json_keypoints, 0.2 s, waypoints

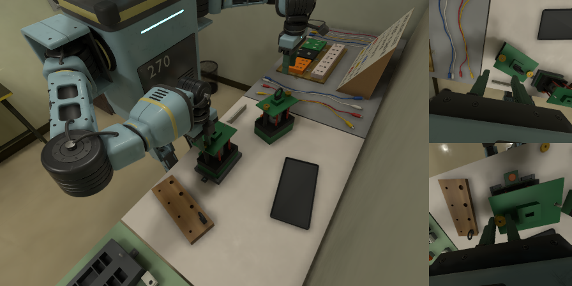R 291 -115 176, 1 0 -100, 4 100 0, 21. L 389 271 283, 1 0 -100, 1 -100 0, 48. Base. Camera 652 -450 731, -45 48 -75, 80 60 -10
{"right": {"points": [290.8, -115.8, 296.4, 290.6, -136.0, 176.3, 292.2, -94.6, 176.5]}, "left": {"points": [388.2, 270.5, 402.8, 389.1, 236.9, 282.7, 388.7, 304.6, 282.9]}, "base": [0.0, 0.0, 0.000]}

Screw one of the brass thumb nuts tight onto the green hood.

{"right": {"points": [290.4, -115.8, 296.3, 283.0, -127.4, 176.2, 298.3, -101.1, 176.5]}, "left": {"points": [387.9, 270.8, 402.7, 388.9, 237.2, 282.6, 388.5, 304.9, 282.8]}, "base": [0.0, 0.1, 0.000]}
